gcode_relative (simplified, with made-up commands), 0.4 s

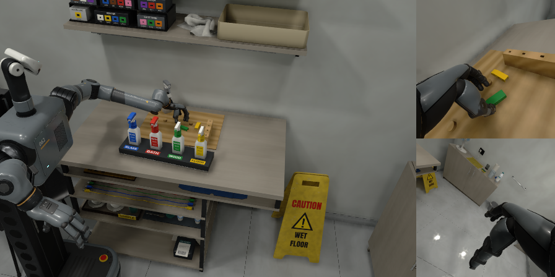R 391 -409 1210, 0 0 -100, 100 0 0, 96, tips 17 -13 122, 29 106 123, 6 107 125, -18 107 121. L 480 666 873, 23 -12 -97, -49 -87 -1, 45, tips 17 -16 124, 26 -78 125, 6 -78 125, -13 -41 66. Base. Camera 860 -987 2051, -11 79 -61, 99 16 4

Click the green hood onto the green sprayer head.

T2 G91 G1 X-0.2 Y-7.7 Z-0.2 A-1.0 B-1.4 C8.4 S45.1
